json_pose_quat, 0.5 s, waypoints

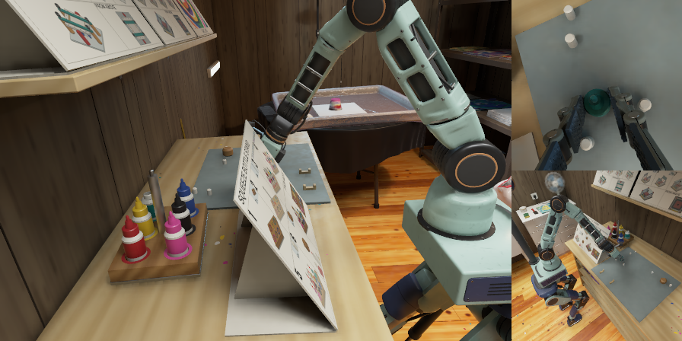R 513 -288 884, 55 -10 -83, -17 -98 0, 33. Base. Camera 432 651 1342, 4 -92 -40, -100 -1 -7
{"arm": {"position": [0.513, -0.288, 0.884], "rotation": [0.026, 0.953, -0.084, 0.291], "gripper": 0.033}, "base": [0.000, 0.000, 0.000]}

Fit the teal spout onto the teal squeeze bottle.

{"arm": {"position": [0.531, -0.280, 0.909], "gripper": 0.029}}
